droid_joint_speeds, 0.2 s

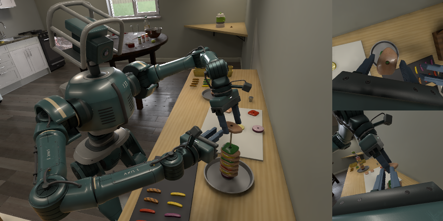R joints 81 33 -86 91 -11 23 -86, 529 66 283, 16 99 -3, 99 -16 -1, 14. L joints 109 38 -94 94 -89 83 46, 546 157 262, 34 -6 -94, -18 -98 0, 70. Torso joints 377. Base. Camera 764 -464 704, -56 67 -50, 80 60 -9

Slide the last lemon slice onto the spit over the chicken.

[0.00, 0.00, 0.00, 0.00, 0.00, 0.00, 0.00, 0.87, 0.04, -0.01, 0.03, -0.04, 0.04, 0.05, -0.03, 0.37, 0.000, 0.000, 0.000, 0.00]
